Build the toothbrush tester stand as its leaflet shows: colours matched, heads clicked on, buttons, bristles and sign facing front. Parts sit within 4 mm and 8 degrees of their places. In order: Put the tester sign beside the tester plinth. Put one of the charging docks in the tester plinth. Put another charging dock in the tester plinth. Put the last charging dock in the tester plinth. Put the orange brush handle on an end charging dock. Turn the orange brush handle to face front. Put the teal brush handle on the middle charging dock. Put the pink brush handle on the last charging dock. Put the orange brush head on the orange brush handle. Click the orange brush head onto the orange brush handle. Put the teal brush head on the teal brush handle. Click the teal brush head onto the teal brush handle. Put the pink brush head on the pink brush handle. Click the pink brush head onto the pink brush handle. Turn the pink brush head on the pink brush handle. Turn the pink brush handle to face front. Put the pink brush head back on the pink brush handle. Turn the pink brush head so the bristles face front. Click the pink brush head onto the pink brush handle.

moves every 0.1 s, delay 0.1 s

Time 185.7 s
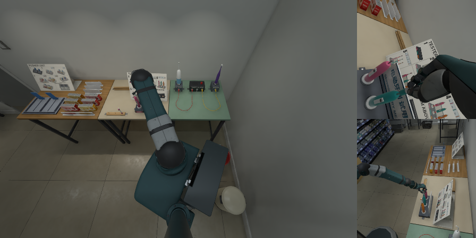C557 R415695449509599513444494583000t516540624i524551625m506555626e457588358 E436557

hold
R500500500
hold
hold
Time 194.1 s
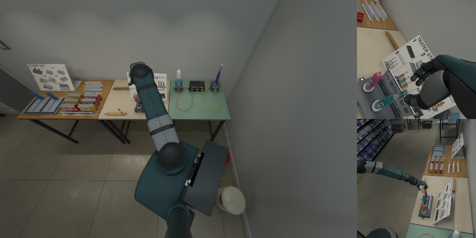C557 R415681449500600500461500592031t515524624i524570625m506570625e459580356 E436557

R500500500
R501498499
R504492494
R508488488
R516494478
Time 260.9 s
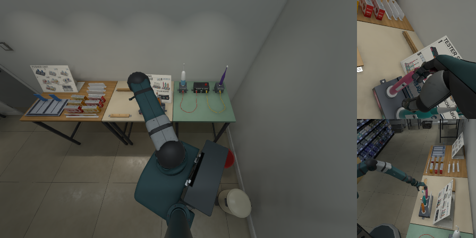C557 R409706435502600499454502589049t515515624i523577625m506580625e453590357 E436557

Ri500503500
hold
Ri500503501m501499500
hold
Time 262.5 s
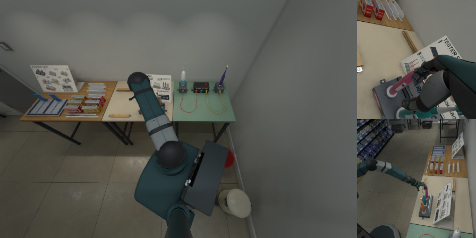C557 R409706435502600499454502589048t515515624i524577625m506579625e453590357 E436557

hold
Ri499503501
hold
R500499499
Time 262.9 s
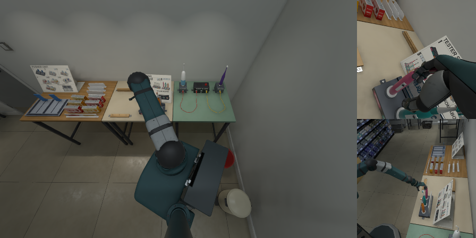C557 R409706435502600499454502589048t515515624i524578625m506578625e453590357 E436557

R501496498
R502493497500500500500i498502500
R503491497
R503493498
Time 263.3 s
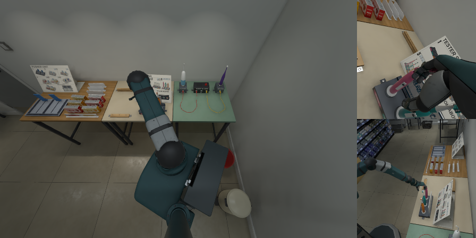C557 R410704434502600499454502589049t515515624i524579626m506579625e453588356 E436557

R501497499i498501499
hold
hold
Ri499502500
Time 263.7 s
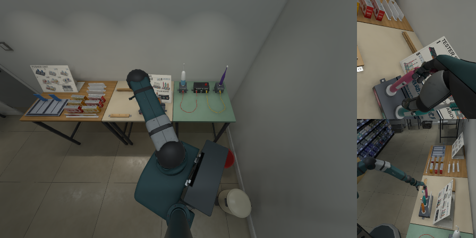C557 R411703433502600499454502589049t515515624i524578625m506579625e453586356 E436557

Rm502498499
hold
hold
hold
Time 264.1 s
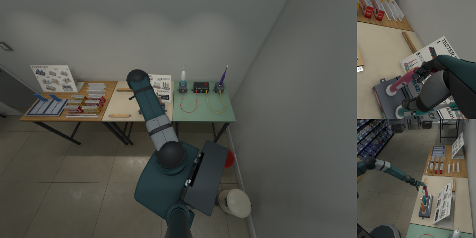C557 R411703433502600499454502589048t515515624i524578625m506579625e453586356 E436557

Rm501498500
hold
hold
hold
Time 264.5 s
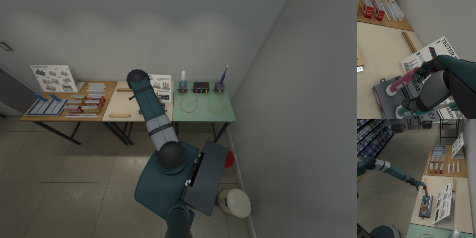C557 R411703433502600499454502589048t515515624i524578625m506579625e453586356 E436557

hold
hold
hold
Rm502497501
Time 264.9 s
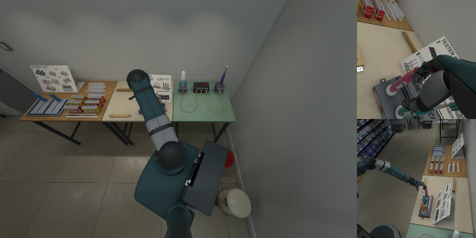C557 R411703433502600499454502589048t515515624i524578625m506579625e453586356 E436557

hold
hold
hold
hold
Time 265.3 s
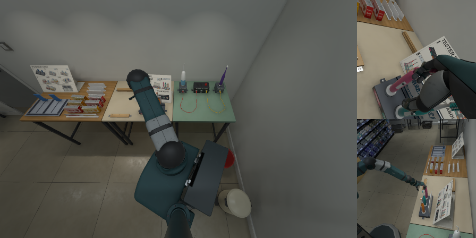C557 R411703433502600499454502589048t515515624i524578625m506579626e453586356 E436557

Rm501497499
Ri499503500
hold
hold
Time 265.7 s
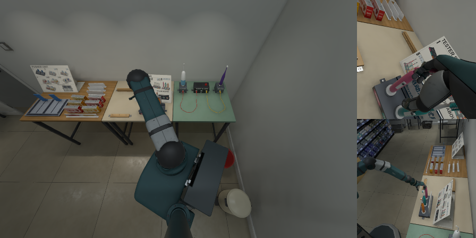C557 R411703433502600499454502589048t515515624i524578625m506578626e453586356 E436557

hold
Ri499503500m502498499
Ri499504500
hold
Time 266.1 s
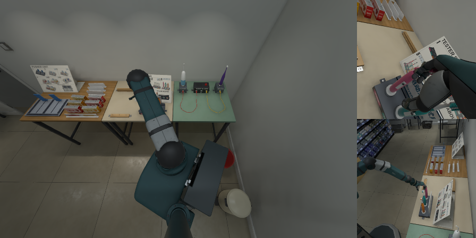C557 R411703433502600499454502589048t515515624i524578625m506578625e453586356 E436557

hold
hold
hold
hold
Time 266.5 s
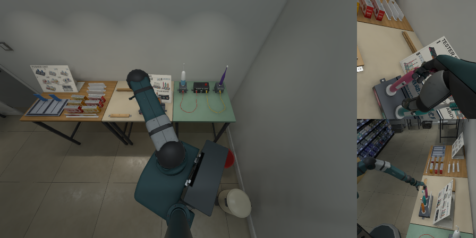C557 R411703433502600499454502589048t515515624i524579625m506578625e453586356 E436557

hold
hold
Rm501499500
Ri498503500
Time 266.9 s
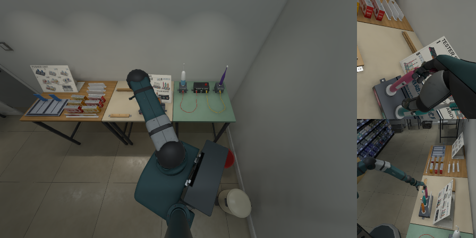C557 R411703433502600499454502589048t515515624i524579625m506578625e453586356 E436557

hold
hold
hold
Ri499502500
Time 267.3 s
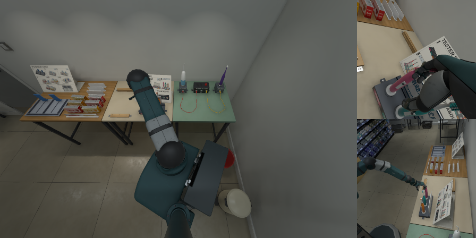C557 R411703433502600499454502589049t515515624i524579625m506578625e453586356 E436557

Rm502499501
hold
Ri499501500
Rm502498500
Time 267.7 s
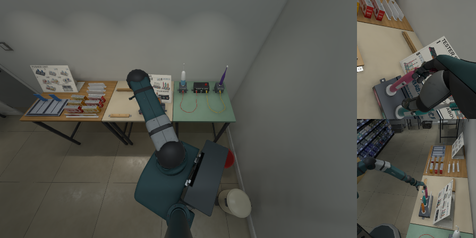C557 R411703433502600499454502589049t515515624i524579625m506579626e453586356 E436557

hold
hold
Ri498502500m502497499
hold
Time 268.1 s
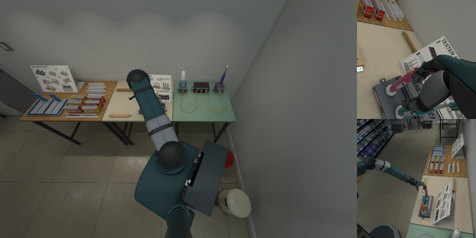C557 R411703433502600499454502589048t515515624i524578625m506579626e453586356 E436557

hold
hold
hold
hold
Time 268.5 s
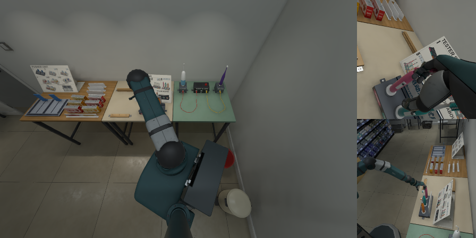C557 R411703433502600499454502589048t515515624i524578626m506578625e453586356 E436557

Ri498503500m502499499
hold
hold
Rm502499500
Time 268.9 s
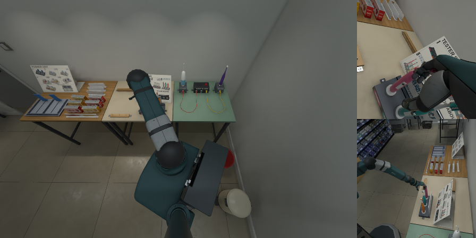C557 R411703433502600499454502589048t515515624i524578626m506578625e453586356 E436557

hold
hold
hold
hold
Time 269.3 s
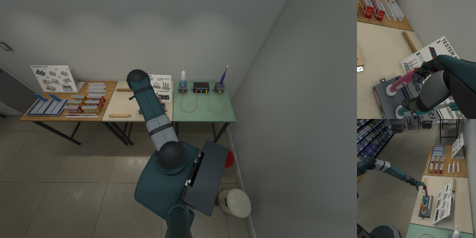C557 R411703433502600499454502589048t515515624i524578626m506578625e453586356 E436557

hold
hold
hold
Rm502499501
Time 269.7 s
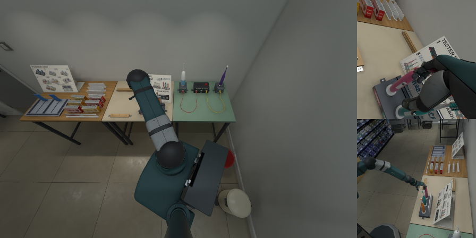C557 R411703433502600499454502589048t515515624i524578626m506578625e453586356 E436557

hold
hold
Rm502499500
hold
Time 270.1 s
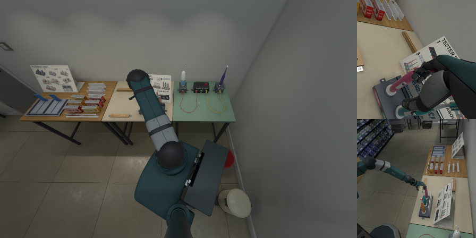C557 R411703433502600499454502589048t515515624i524578626m506579626e453586356 E436557

hold
Ri498502499m502499499
hold
hold
